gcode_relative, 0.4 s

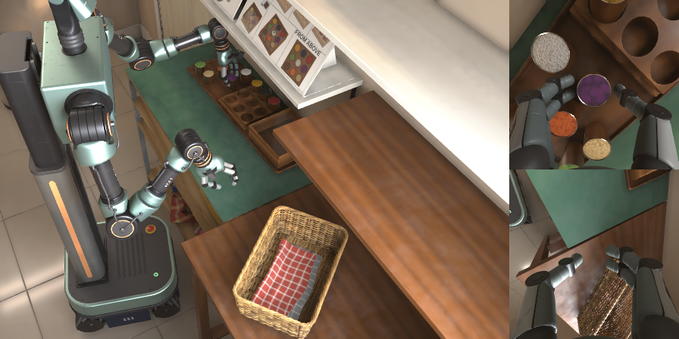R 428 -248 173, 43 7 -90, 90 0 43, 33, tips 0 -26 145, 12 25 147, -12 25 146. L 575 402 43, 19 -12 -97, -51 -86 0, 57, tips 0 37 145, 12 -36 147, -12 -36 146. Base. Camera 248 -1308 1484, 16 63 -76, 97 -22 3

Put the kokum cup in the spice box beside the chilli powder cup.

T1 G91 G1 X0.0 Y0.0 Z0.0 A0.0 B0.0 C0.0 S33.5
T2 G91 G1 X-0.3 Y0.6 Z-0.6 A0.0 B0.0 C0.0 S46.3
T2 M100 (thumb) 0.0 -6.1 0.1
T2 M100 (index) 0.0 5.9 0.1
T2 M100 (middle) 0.0 5.9 0.1
